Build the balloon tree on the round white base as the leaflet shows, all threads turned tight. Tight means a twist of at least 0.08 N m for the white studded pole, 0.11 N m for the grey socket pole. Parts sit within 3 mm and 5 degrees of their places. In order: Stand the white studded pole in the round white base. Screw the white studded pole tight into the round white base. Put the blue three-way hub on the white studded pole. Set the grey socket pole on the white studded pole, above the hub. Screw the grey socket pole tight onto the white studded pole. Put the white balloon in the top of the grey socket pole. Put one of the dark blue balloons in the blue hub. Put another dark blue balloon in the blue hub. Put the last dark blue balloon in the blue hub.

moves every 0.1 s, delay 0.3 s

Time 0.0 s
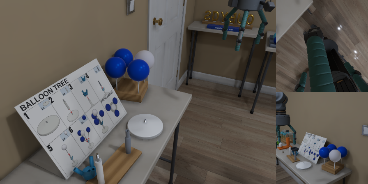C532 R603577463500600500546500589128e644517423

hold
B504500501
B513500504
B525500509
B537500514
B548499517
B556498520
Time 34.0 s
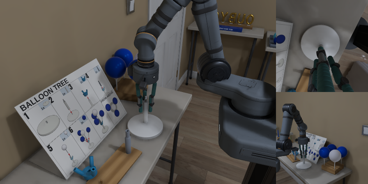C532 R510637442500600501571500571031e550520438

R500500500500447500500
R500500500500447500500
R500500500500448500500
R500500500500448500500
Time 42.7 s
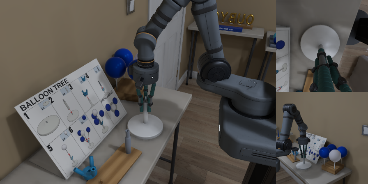C532 R510638442500600500597500524021e549520437

R499500500500554500500
R499500500500555500500
R499500500500556500500
R499500500500555500500
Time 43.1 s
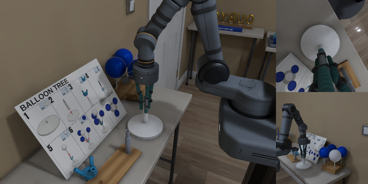C532 R510638442500600500584500446021e548520435

R499500500500556500500
R499500500501552500500
R499500500501532500500
R499500500500512500500
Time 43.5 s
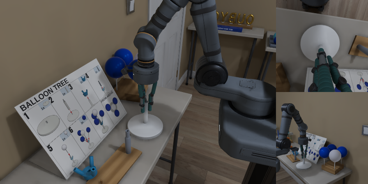C532 R510638442500600499517500402022e547520432

hold
hold
R499500500500500500519
hold
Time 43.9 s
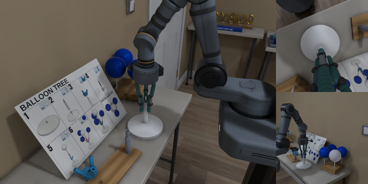C532 R510638442500600500489500401021e547519431

hold
hold
hold
hold
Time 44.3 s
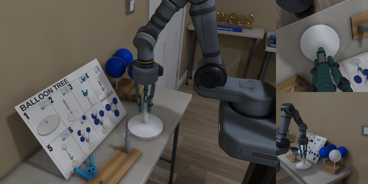C532 R510638442500600500489500401036e547520431

R500497500500497500500
R500492500500491500500
R500482500500481500500
R501472500500469500500
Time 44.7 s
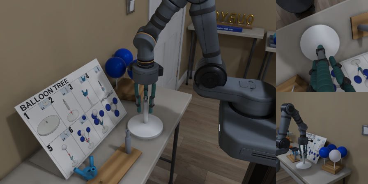C532 R510637442500600500490500400040e547519431

R501464500500460500500e528495505
R500459500500455500500
R499464498499458499523
R497474494499466499500
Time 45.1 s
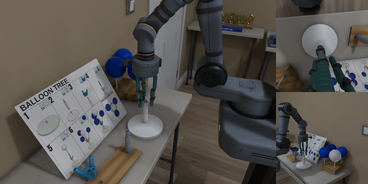C532 R510626442500600501533501405040e556518431

R494485490499473499500
R490493485499477499500
R484500477498475498500
R476505465498470497500
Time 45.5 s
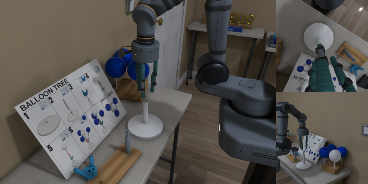C532 R508614440500600500576500435055e562517432

R469508459497465498500
R466512457496462498500
R464515459495460499500
R462518462495461499500
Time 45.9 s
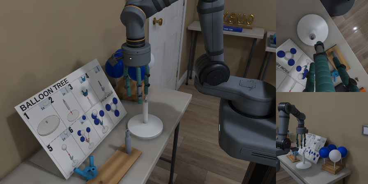C532 R499615427504600498597495474063e550519429

R461520463494461500500
R460521464493461500500
R460521465493461500500
R460521465493462501500
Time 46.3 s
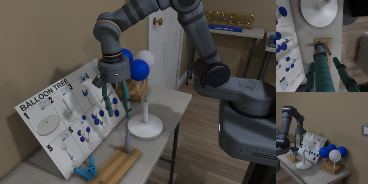C532 R482623410510599495594492533063e529527421

R461521464492462502500
R463520465492463502500
R469517470493469502500
R477514477494477501500
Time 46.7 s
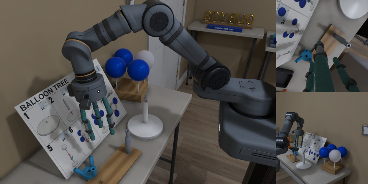C532 R465632394515599492559498580063e510543411

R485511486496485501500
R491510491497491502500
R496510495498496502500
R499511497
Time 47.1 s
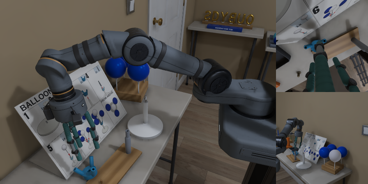C532 R455638384518598490526505596063e499558403

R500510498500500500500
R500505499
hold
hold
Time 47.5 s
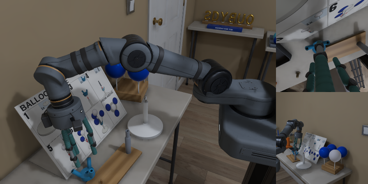C532 R455643382518598489522507597063e498561402

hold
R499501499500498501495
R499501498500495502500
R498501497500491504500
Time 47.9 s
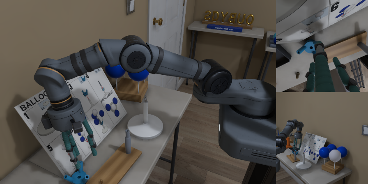C532 R455643382518598489522507597063e499561402

R497502496501487505500
R496503493501482506500
R495503492501480507500
R495503492502479507500
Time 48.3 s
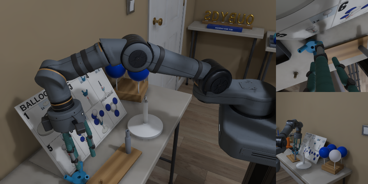C532 R454644381514599491509507599058e500559400

R495503492502479507500
R496503492502482506500
R497502495502485505500
R497501497502489504500
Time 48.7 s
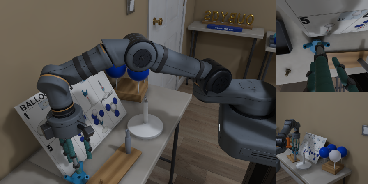C532 R451645377505600497477504597058e502557397

R498501498501493502500
R499501498
hold
hold
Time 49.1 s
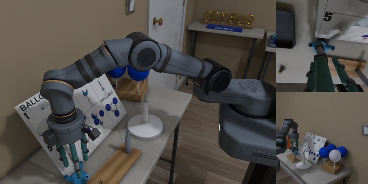C532 R450646376500600500460500592058e504556395

hold
R500505500
R500510500
R500517500
R500521500
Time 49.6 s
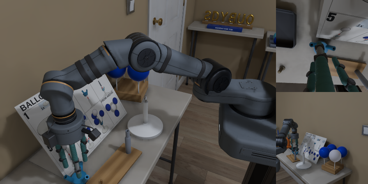C532 R450646375500600500460500592058e503557395

R500522500
R500519500
R501514500e499509502
R502509500
